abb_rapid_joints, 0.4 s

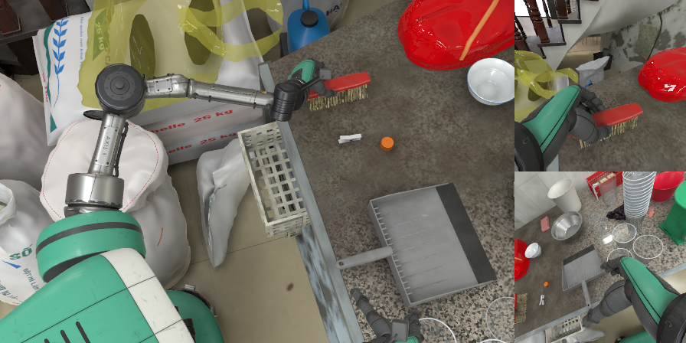R joints 98 39 -47 109 71 -93 118, 578 -53 1037, 15 77 -62, 75 -49 -44, 96, tips 15 -12 123, 21 106 124, 4 106 125, -13 107 122, -28 104 102. L joints -37 114 43 92 50 -61 141, 677 496 856, 64 -5 -77, -7 -100 1, 31, tips 16 -21 125, 21 -66 126, 4 -66 126, -13 -64 122, -28 -63 109. Torso joints 114. Camera 375 -148 2001, 6 38 -92, 96 -28 -5
T_ROB_R: MoveAbsJ [98.3,39.0,-46.9,108.8,70.6,-93.3,118.3], vmax, fine, tool0;
T_ROB_R: g_MoveTo 96.0;
T_ROB_R: Set_thumb [14.9,-12.0,123.1];
T_ROB_R: Set_index [21.1,105.6,124.2];
T_ROB_R: Set_middle [3.9,106.3,125.3];
T_ROB_R: Set_ring [-12.6,106.7,121.6];
T_ROB_R: Set_little [-28.1,104.3,102.2];
T_ROB_L: MoveAbsJ [-37.1,114.1,43.0,92.3,49.5,-61.0,140.5], vmax, fine, tool0;
T_ROB_L: g_MoveTo 30.6;
T_ROB_L: Set_thumb [15.8,-20.7,124.8];
T_ROB_L: Set_index [20.6,-66.3,125.6];
T_ROB_L: Set_middle [3.7,-66.3,125.6];
T_ROB_L: Set_ring [-12.8,-63.7,121.7];
T_ROB_L: Set_little [-28.0,-62.9,109.5];
Set_torso [114.5];

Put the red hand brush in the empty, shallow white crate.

T_ROB_R: MoveAbsJ [98.3,39.1,-46.9,108.9,70.6,-93.3,118.3], vmax, fine, tool0;
T_ROB_L: MoveAbsJ [-23.3,82.4,42.3,117.4,41.7,-62.9,115.9], vmax, fine, tool0;
T_ROB_L: g_MoveTo 16.1;
T_ROB_L: Set_thumb [16.3,-42.2,119.0];
T_ROB_L: Set_index [20.2,-53.8,122.6];
T_ROB_L: Set_middle [4.0,-59.2,123.4];
T_ROB_L: Set_ring [-12.5,-61.6,121.1];
T_ROB_L: Set_little [-27.7,-62.2,109.4];
